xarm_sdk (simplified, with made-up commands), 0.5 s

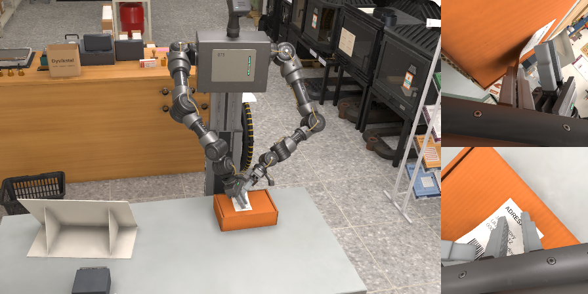R 643 8 922, 19 46 -87, 92 -39 0, 20. L 568 13 927, 61 -65 -46, 65 8 76, 0. Base. Camera 2169 -294 2162, -85 10 -52, 10 99 4
right.set_servo_cartesian([642.8, 8.2, 922.5, -179.8, -30.1, 67.1])
right.set_gripper_position(152)
left.set_servo_cartesian([567.8, 12.8, 927.4, 121.2, 27.8, 59.1])
left.set_gripper_position(3)
base.move(0.0, 0.0, 0.0)

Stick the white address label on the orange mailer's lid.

right.set_servo_cartesian([642.5, 7.9, 910.6, -179.8, -30.0, 67.0])
left.set_servo_cartesian([567.2, 12.6, 927.9, 121.2, 27.8, 59.1])
left.set_gripper_position(119)
